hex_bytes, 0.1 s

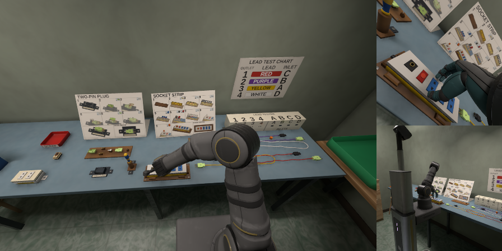R -117 659 392, 0 100 1, -7 -1 100, 36, tips 13 15 104, 18 62 105, 3 64 105. Base. Camera 724, 0 68 73, 100 0 0

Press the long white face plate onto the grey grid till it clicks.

80480B8168008008009F7800800800800800800800800800800800800
